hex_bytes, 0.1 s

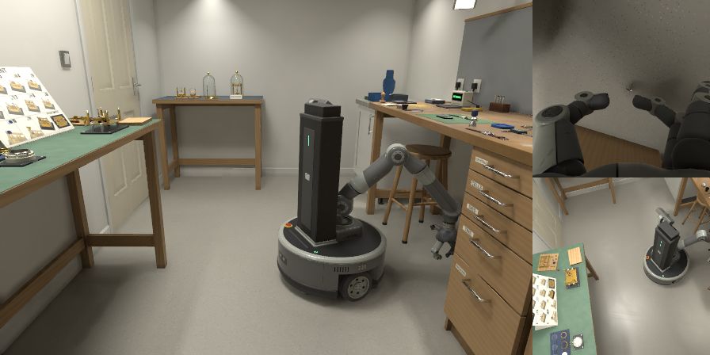R 947 954 1632, 0 100 0, 93 0 38, 35, tips 0 -30 158, 30 123 159, 0 28 160, -30 125 157. Base. Camera 1130, 0 30 96, 100 0 0

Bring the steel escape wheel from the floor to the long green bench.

7B581F8567F0817946C4C800800800800800800800800800800800800800800800
